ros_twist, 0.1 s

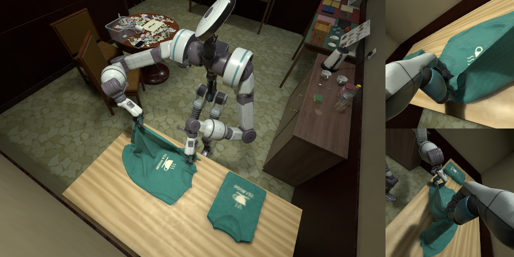R 561 -222 1102, 10 -1 -99, 1 100 -1, 0, tips 15 58 150, 30 71 156, 5 76 157. L 488 115 842, 0 2 -100, -88 -47 -1, 32, tips 22 -31 153, 30 -82 154, 6 -85 154. Base. Camera 985 370 2012, -51 -24 -83, -49 87 5

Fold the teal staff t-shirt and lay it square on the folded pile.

right_twist: {linear: {x: 0.000, y: 0.000, z: 0.000}, angular: {x: 0.00, y: 0.00, z: 0.00}}
right_gripper: {position: 0.000}
right_thumb: {thumb_x: 0.000, thumb_y: 0.000, thumb_z: 0.000}
right_index: {index_x: 0.000, index_y: 0.000, index_z: 0.000}
right_middle: {middle_x: 0.000, middle_y: 0.000, middle_z: 0.000}
left_twist: {linear: {x: 0.000, y: 0.000, z: 0.010}, angular: {x: 0.00, y: 0.00, z: 0.00}}
left_gripper: {position: 0.032}
left_thumb: {thumb_x: 0.000, thumb_y: 0.000, thumb_z: 0.000}
left_index: {index_x: 0.000, index_y: 0.000, index_z: 0.000}
left_middle: {middle_x: 0.000, middle_y: 0.000, middle_z: 0.000}
cmd_vel: {linear: {x: 0.000, y: 0.000}, angular: {z: 0.00}}
